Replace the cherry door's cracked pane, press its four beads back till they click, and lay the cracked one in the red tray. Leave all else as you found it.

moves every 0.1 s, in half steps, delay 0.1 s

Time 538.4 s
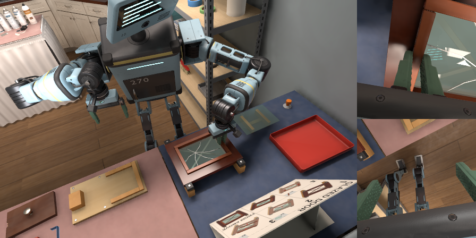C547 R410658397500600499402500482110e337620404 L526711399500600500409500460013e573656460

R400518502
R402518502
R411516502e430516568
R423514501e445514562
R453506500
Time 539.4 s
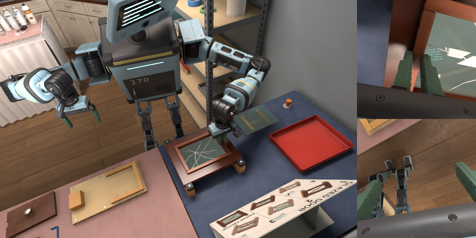C547 R380663398500600499402500482110e310629426 L526711399500600500409500460013e573656460

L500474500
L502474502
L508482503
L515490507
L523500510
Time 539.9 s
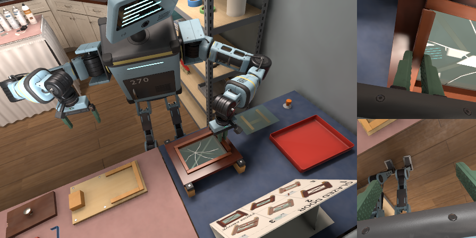C547 R380663398500600499402500482110e310629426 L527706400500600500409500460014e574655461

L524508512
L519512509
L510514504
L504514501
L500510500
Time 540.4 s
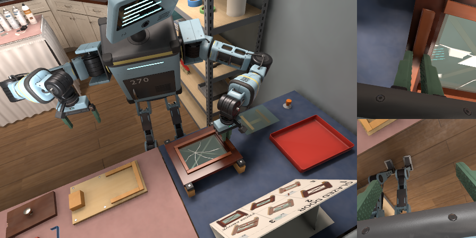C547 R380663398500600499402500482110e310629426 L532708402500600500408500460013e576654465

hold
hold
L500510500500500500521
hold
hold
hold
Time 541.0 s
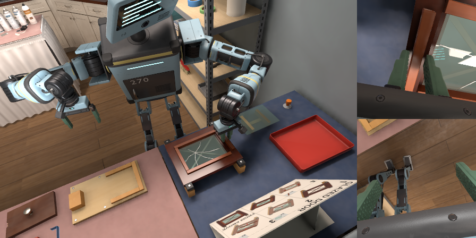C547 R380663398500600499402500482110e311629426 L531709402500600500408500460023e576655465

L500492500
L494464497
L485438493
L455448480
L425472465
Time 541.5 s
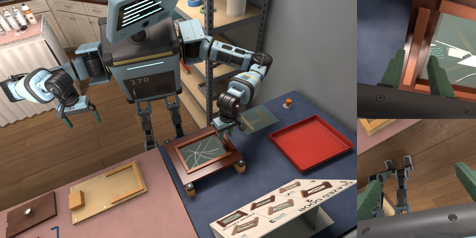C547 R380663398500600499402500482110e311629426 L531704401500600500409500460034e576653464

L409490459e450504419
L408498458
L407500460
L407500460
L408500458
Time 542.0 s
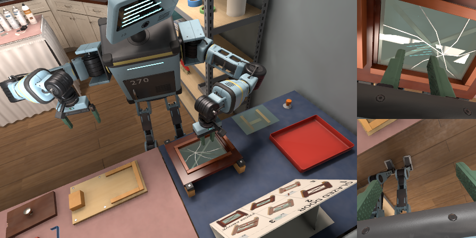C547 R380663398500600499402500482110e311629425 L507699391500600500408500460034e562654443

L409502459
L411506461e426498445
L419514464
L447536477
R500500500 L475558490
